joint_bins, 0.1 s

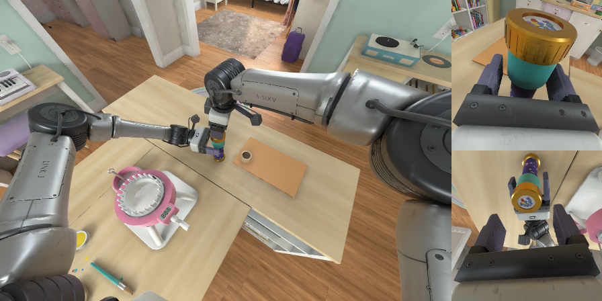R joints 115 -8 -115 72 -58 64 152, 525 165 240, 9 15 -98, -98 -14 -11, 74. L joints 89 50 -127 92 -148 -49 40, 532 178 110, 14 -99 -6, -99 -14 0, 67. Torso joints 246. Camera 224 25 620, 48 19 -85, 37 -93 0

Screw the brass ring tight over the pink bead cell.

131 134 128 139 124 119 133 202 128 128 128 128 128 127 128 212 128
